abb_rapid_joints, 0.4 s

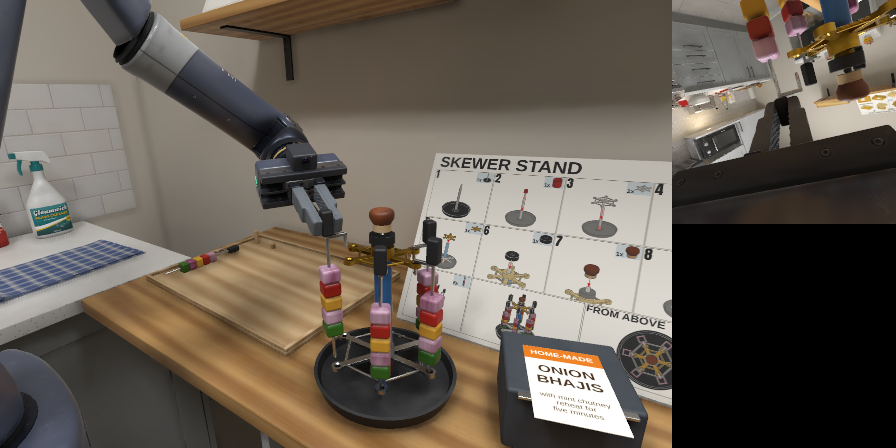R joints 5 36 89 -60 96 132, 405 -226 1147, -45 -82 -34, 87 -49 1, 13. Torso joints 579. Base. Camera 103 -505 1272, 72 63 -30, 64 -76 -5
MoveAbsJ [5.5,36.4,89.3,-60.0,95.8,132.0], vmax, fine, tool0;
g_MoveTo 13.0;
Set_torso [579.0];
Set_base [0.0,0.0,0.0];

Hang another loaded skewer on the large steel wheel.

MoveAbsJ [5.7,38.3,89.1,-60.2,94.8,132.8], vmax, fine, tool0;
g_MoveTo 7.3;
Set_base [0.1,0.2,0.0];
